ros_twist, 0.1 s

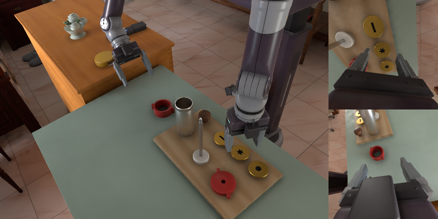R 520 -17 893, -2 77 -64, 100 2 0, 94. L 386 389 850, 1 0 -100, -94 35 -1, 73. Base. Camera 739 698 1452, -27 -65 -71, -87 48 -11

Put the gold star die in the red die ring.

right_twist: {linear: {x: -0.034, y: -0.008, z: -0.006}, angular: {x: -0.02, y: 0.08, z: 0.58}}
right_gripper: {position: 0.094}
left_twist: {linear: {x: 0.000, y: 0.000, z: 0.000}, angular: {x: 0.00, y: 0.00, z: 0.00}}
left_gripper: {position: 0.073}
cmd_vel: {linear: {x: 0.000, y: 0.000}, angular: {z: 0.00}}
